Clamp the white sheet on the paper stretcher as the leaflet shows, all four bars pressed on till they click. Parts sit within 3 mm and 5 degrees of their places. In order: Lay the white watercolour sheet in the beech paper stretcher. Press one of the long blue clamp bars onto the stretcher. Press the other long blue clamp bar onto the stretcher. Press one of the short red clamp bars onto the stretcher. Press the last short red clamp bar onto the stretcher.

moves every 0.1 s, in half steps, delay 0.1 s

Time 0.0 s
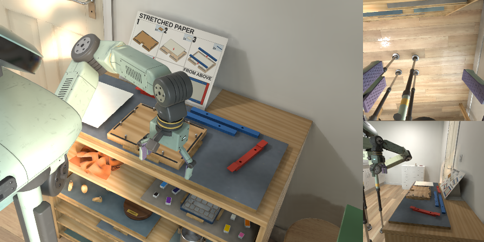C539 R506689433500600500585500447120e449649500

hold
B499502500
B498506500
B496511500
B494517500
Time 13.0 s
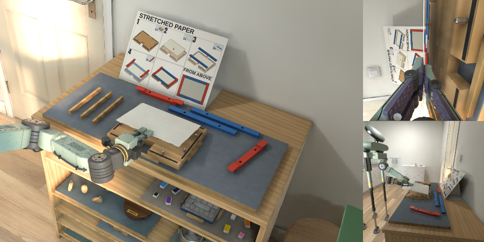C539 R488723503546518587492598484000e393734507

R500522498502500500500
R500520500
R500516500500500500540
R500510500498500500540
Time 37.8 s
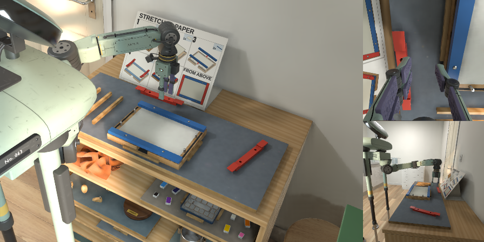C539 R502722566500600499456500410040e418674535

R488538560
R495538528502498500500
R500528508
hold
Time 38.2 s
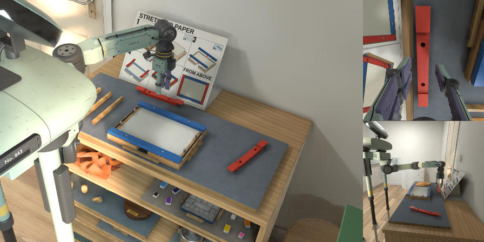C539 R498728581500600499457499410040e421678536

hold
hold
R500514500
R500526500
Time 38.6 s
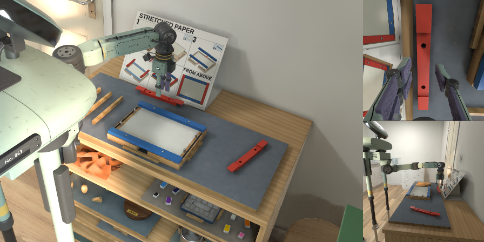C539 R499730581500600500457500410040e421679536

R502534500
R502530498
R500520498
hold
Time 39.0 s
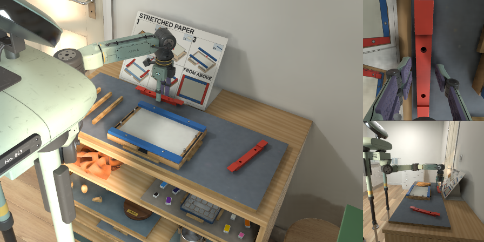C539 R499737581500600500457500410040e421682536

hold
R500498500500500500460
hold
hold
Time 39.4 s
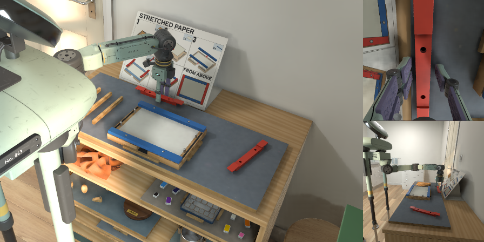C539 R499737581500600500457500410038e420683536

hold
hold
hold
hold
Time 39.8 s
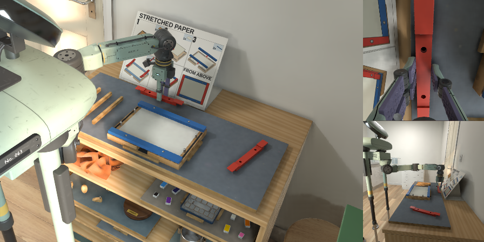C539 R499737581500600500457500410024e421683536

hold
hold
hold
R500484500e502486500
R502464498e502474498
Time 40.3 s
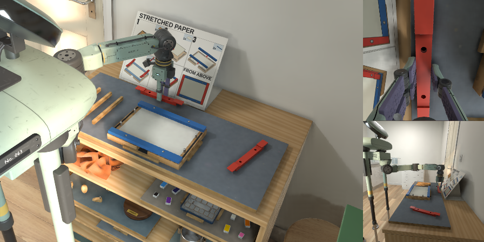C539 R499737581500600500457500410023e421683536

R504434492500494500500e508462498
R509422480500488500500e506460496
R515442460500476500500
R521478443500466500500
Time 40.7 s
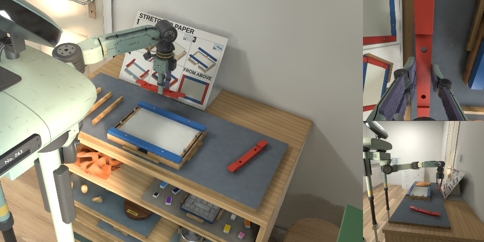C539 R500725580500600500461501408023e421676535

R526498437498460500500
R526500437498460500500
R526500435498460500500e506492500
R528500435500460500500e504486498
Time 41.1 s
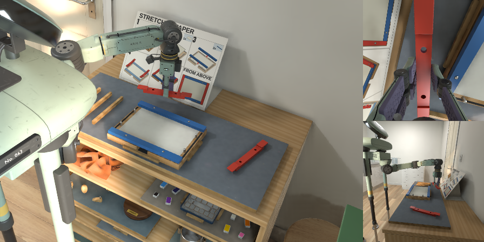C539 R504722567500600501487501401023e421674535

R528500435500460500500
R526500435498460500500
R526500437498462500500
R526500435498460500500
